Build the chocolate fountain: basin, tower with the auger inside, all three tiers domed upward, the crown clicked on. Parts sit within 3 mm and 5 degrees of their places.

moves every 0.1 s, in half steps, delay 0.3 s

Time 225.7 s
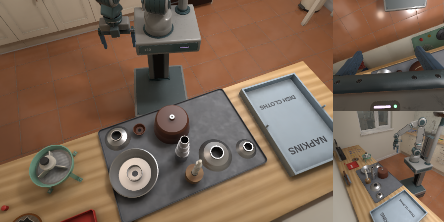C561 R449667422500600501600500509110e485563488

hold
R501504488
R504510468498500499497
R509518444496498499500
R510524424496498499500
R512528408494498500500
R512532402492498500496
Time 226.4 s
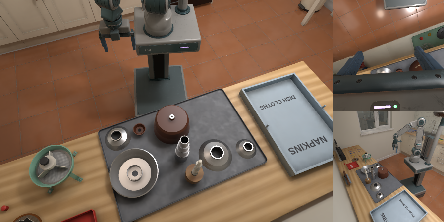C561 R450669415500600499600500509107e484563482

R512532400492498498500
R512532400492498498500
R513532398490498499500
R515530398490498499496
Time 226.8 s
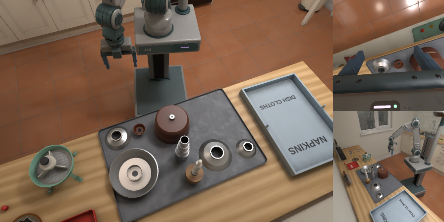C561 R453675397501600496599500511103e483565468

R512530400490498499500
R512532400490498499500
R512530400490498499500
R513530398490498499496
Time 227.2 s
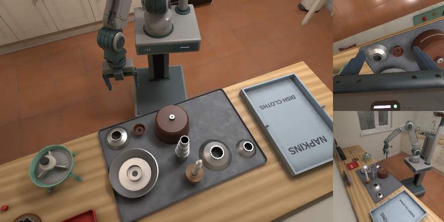C561 R456683372502599489599500513099e481573446

R515530398488498497500
R515530398488498497500
R512530400490498499500
R512532400492498500495
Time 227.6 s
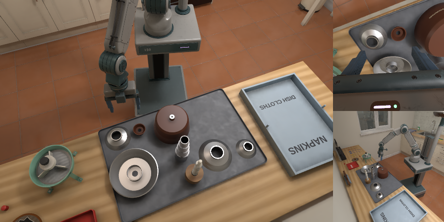C561 R459690350503598482599499514095e479583431

R513532398492498500500
R513530398490498499500
R512532402490498499500
R510536407492498500500
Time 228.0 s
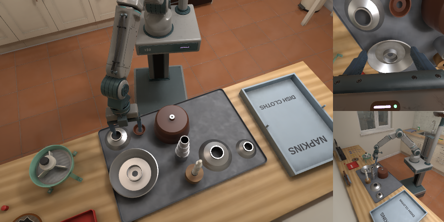C561 R462697328504597477599500516090e478596417

R507538425494498498500
R505538450496500499497
R501532471
R500526485
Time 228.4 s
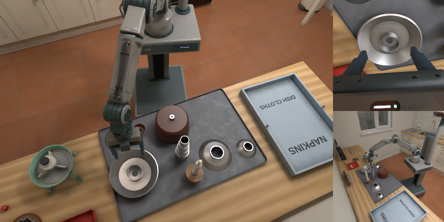C561 R464704311505596472598500517090e478609407

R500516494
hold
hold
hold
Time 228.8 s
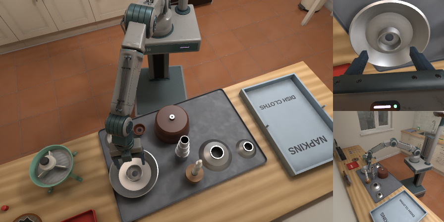C561 R465711305505596471599500517087e477620402

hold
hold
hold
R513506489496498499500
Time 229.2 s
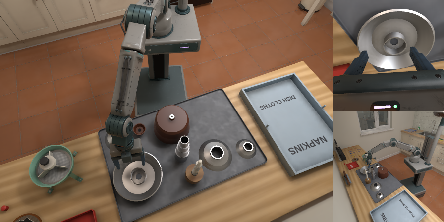C561 R465711305505595471599500517087e477620402

R528514479492496498500
R543522470488494499500
R551522466486492498500
R546520467488492497500
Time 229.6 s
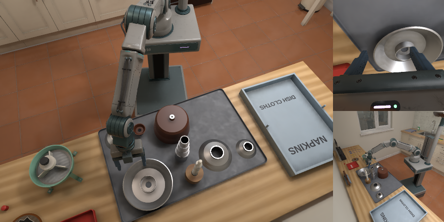C561 R467711303506595469598500518087e478621401

R536516472490494497500
R526512482492496498500
R518508488494496498500
hold
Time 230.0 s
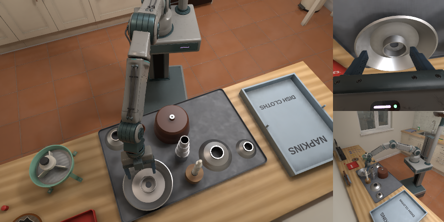C561 R476716296509592461597500523087e480626399

hold
hold
hold
R504514493
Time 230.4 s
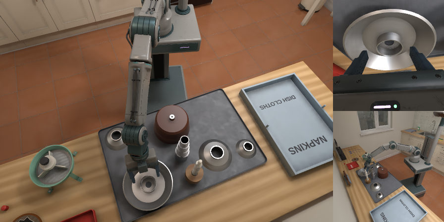C561 R480718294511590459597500526087e481628398

R506526485
R507532481
R507530483
R506526487
R503520490
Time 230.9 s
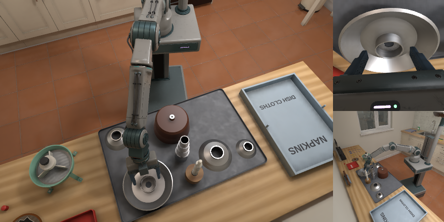C561 R480721292511590459597500526087e481632397

R502514492
R502512494
hold
hold
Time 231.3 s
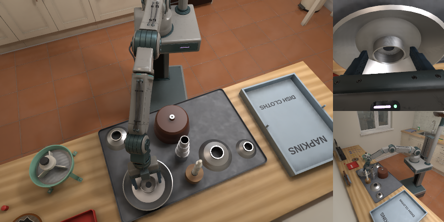C561 R481726289511590459597500526087e482640395

R500498500500500500466
hold
hold
hold
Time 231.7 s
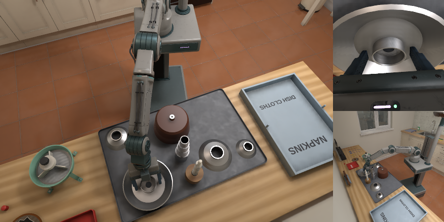C561 R482727289511590459597500526085e482642395

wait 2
R500478500
R499456502
R495440517
R488442538500498500500
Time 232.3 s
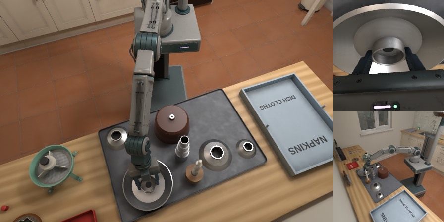C561 R482727289511590459597500526065e482641395

R478440560
R471440577500498500500
R469440587
R470442589502498501500e482402559
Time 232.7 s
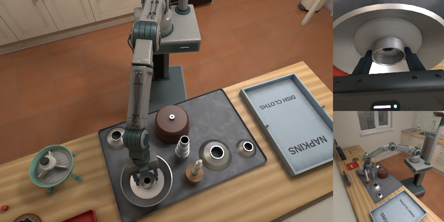C561 R480716294511590459596500526065e480624400

R476444591502496501500e485410562
R484446591
R502450594500496500500
R522454595
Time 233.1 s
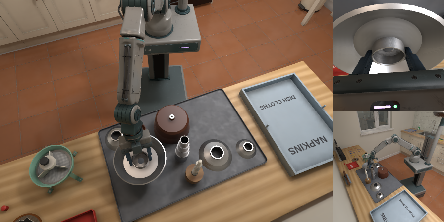C561 R474705310512590459596500527065e476606410

R545464589502496501500
R566476578
R584488566
R592496558500498500500
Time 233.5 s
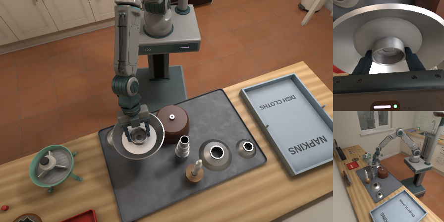C561 R474694330513590459596500529065e475588425

R591498553
R585500547501498498500
R565510536501498498500
R543520524
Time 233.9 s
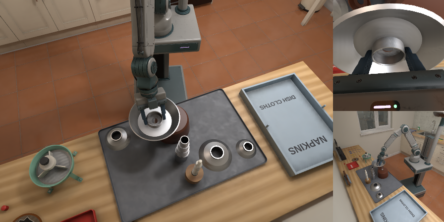C561 R491691346513590459595500531065e483579435

R522524512
R507522504
R501512502
hold
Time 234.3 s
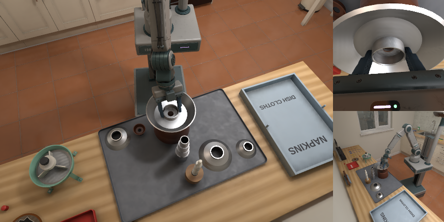C561 R505693354514590459595500532065e490577438

hold
hold
R498500499
R498502499
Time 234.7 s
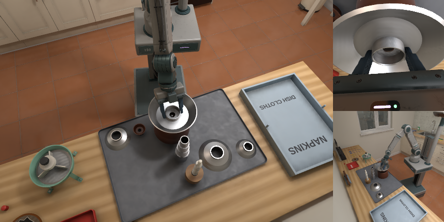C561 R506696354514590460595500532065e490578437

R499504498
R501506498
R500510500
R499510502
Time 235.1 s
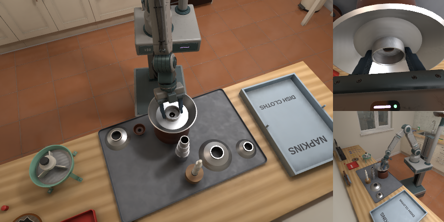C561 R506697354514590459595500532065e490579436

R499510502
R500508500
R500508500
R500508500
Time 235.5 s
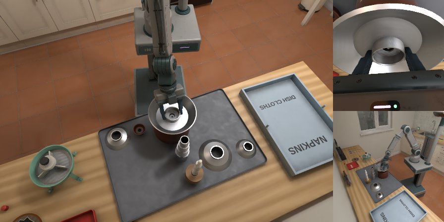C561 R506699354514590460595500532065e490579435

R499510502
R499510502
R500510500
R500508500
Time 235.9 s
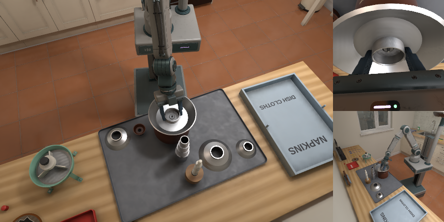C561 R506701354514590459595500532065e489580433

R500504500
hold
hold
R500500500500500500523
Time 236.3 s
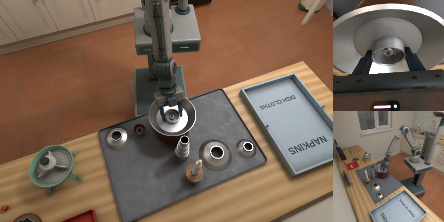C561 R506704354514590459595500532065e488582432

hold
hold
hold
R499490502
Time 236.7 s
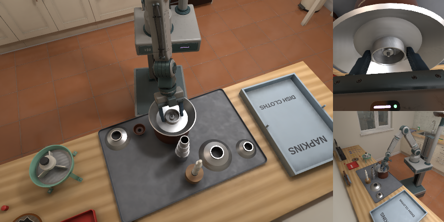C561 R506704354514590459595500532087e488582432

R499472504
R498454506502498501497
R498442508504498501500
R501440496507496504495
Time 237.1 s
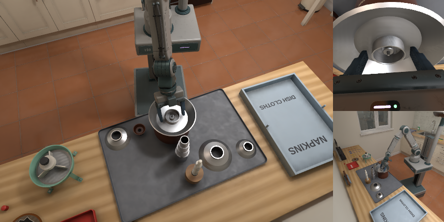C561 R506702354514590460595499532088e488581432

R506448477511496505500
R514454454513494506494
R520456433515492506500
R523456423517492507494
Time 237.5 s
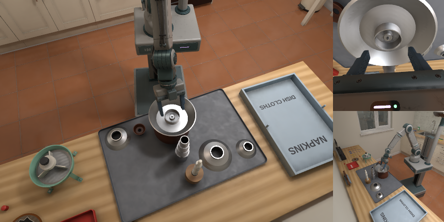C561 R506690354513592463594500534080e491576440

R524456419519492507500
R522458419517490507494
R521462421517490507500
R520478433513494506500
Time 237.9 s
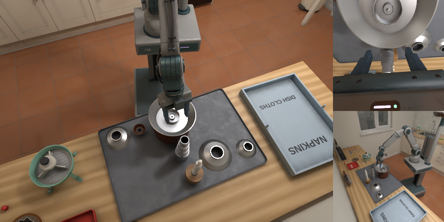C561 R510680340510596475592500539068e497581433

R516500448507496504500
R511512468
R505518483
R502514494498500499497
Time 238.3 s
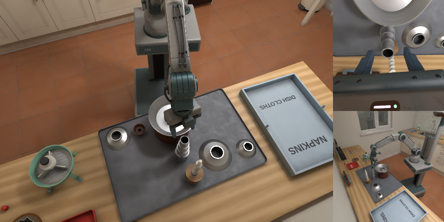C561 R515674324506599487590500544062e501594419

R501508498498500499497
hold
hold
hold
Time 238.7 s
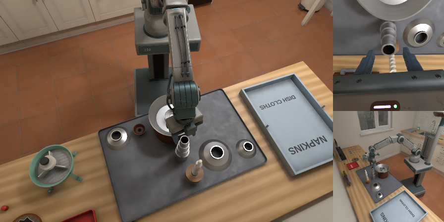C561 R515677321506599487589500545059e502600414

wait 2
R501514498
R501530498
R501536496
R503532497
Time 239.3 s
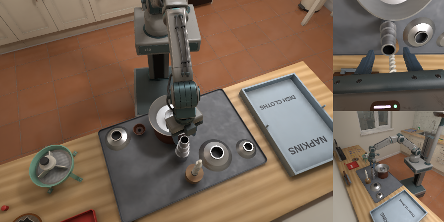C561 R516678321506599487589500545059e502601414

R502528499
R502522499
R501516498
R500512500
